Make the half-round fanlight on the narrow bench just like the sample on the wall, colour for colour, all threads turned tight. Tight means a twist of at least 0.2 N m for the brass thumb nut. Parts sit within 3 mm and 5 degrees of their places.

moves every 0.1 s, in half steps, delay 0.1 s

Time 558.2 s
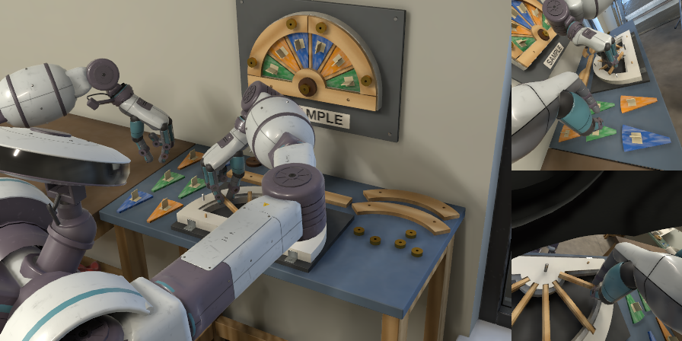C529 R469719610498600499406498465000t521544653i524569656m508555580e508667515 L424706644500600501401500512004t521460653i524425655m508445593e298668603

hold
R500502500
R500504498
R500506498
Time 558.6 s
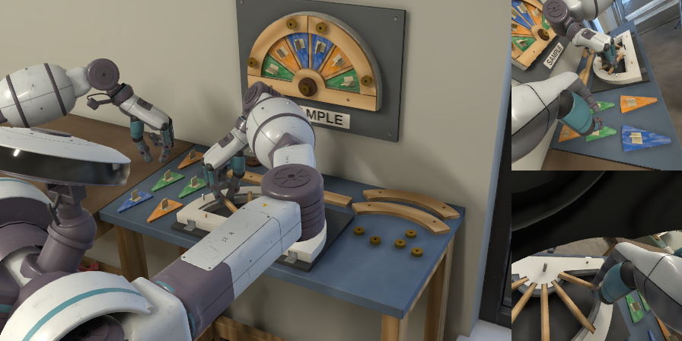C529 R468719610497600498406497466000t521544653i524569656m508555580e508668515 L424706644500600501401500512005t521460653i524424655m508446593e298668603

R502504498
R500506500498500500500
R500506500496500498500
R498506502496500498500
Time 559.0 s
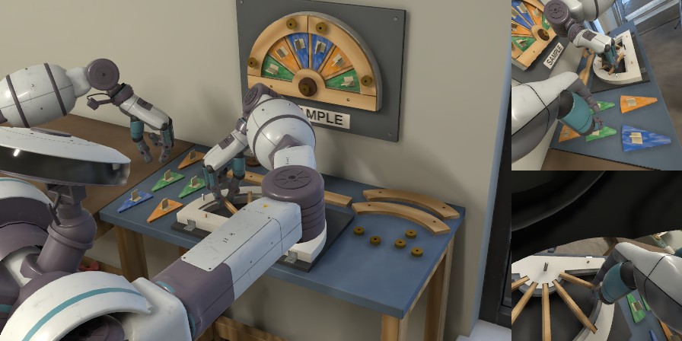C529 R469720610497600498406497466000t521544653i524569656m508555580e508669515 L424707644500600501401500512005t521460653i524424655m508446593e298668603

hold
R500500500
hold
hold
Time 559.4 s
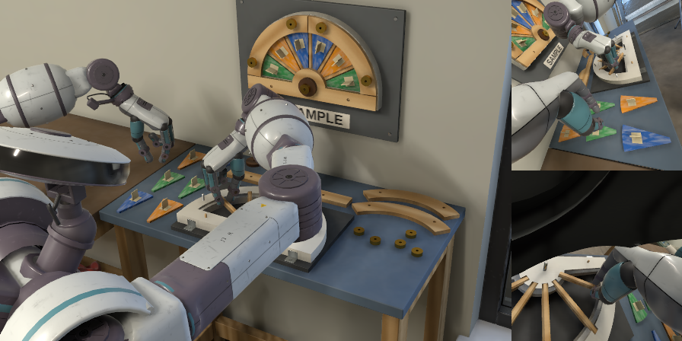C529 R469721610498600496406497466000t521544653i524569656m508555580e506669516 L424707644500600501401500512005t521460653i524424655m508446593e298668603

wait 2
R500504500
R500510500
R500512500
R500510500
R500508500
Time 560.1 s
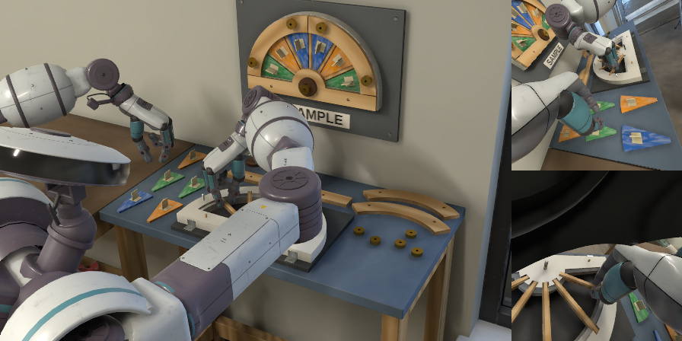C529 R469722610498600496406497466000t521544653i524569656m508555580e507670516 L424707644500600501401500512005t521460653i524424655m508446593e298668603

R500506500
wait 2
Rt501504499i501496499
Rt499500500i500499500
Rt500499500i500501500
hold
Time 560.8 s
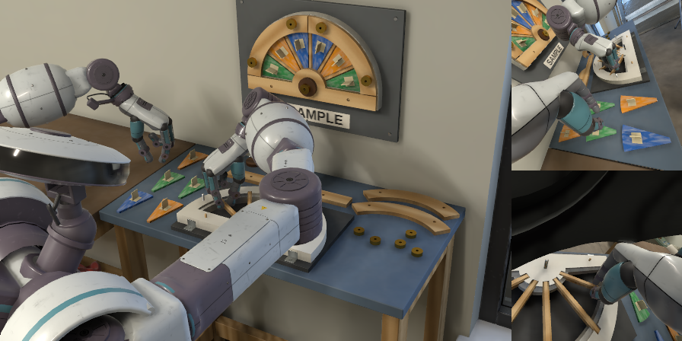C529 R469723610498600496406497466000t521543654i524570656m508555580e507670516 L424707644500600501401500512005t521460653i524424655m508446593e298668603

Rt501499500i500501500
Ri500501500
Rt500495500i499505500m500500501
Ri499507499m500498504
Ri499505499m500497506
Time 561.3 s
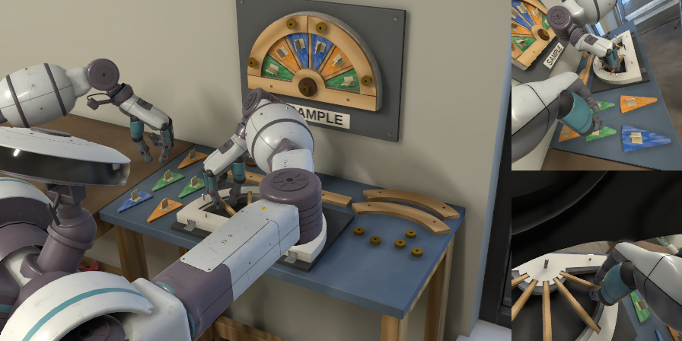C529 R469723610498600496406497466005t521539654i524573656m508555581e507670516 L424707644500600501401500512005t521460653i524424655m508446593e298668603

Rt501500500m500500509
Rt501502500
Rm500502504
R500490500t500498500i500503500m500501503 L503500490500502498500
